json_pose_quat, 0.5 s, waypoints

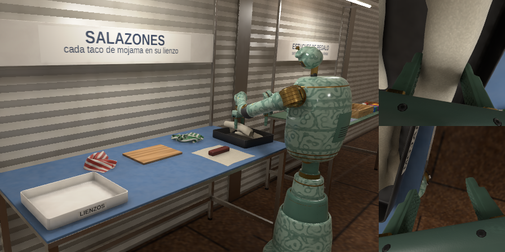R 490 -237 106, 0 -1 -100, 52 -86 0, 64. L 544 24 108, 0 0 -100, 11 99 0, 50. Base. Camera -805 1794 643, 70 -67 -24, -68 -73 2
{"right": {"position": [0.490, -0.237, 0.106], "rotation": [0.002, 0.963, 0.269, -0.001], "gripper": 0.064}, "left": {"position": [0.544, 0.024, 0.108], "rotation": [0.000, -0.054, -0.999, -0.002], "gripper": 0.050}, "base": [0.000, 0.000, 0.000]}

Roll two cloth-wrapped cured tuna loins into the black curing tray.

{"right": {"rotation": [0.003, 0.964, 0.267, -0.003]}, "left": {"position": [0.544, 0.022, 0.061], "rotation": [-0.003, -0.051, -0.999, -0.001], "gripper": 0.046}}
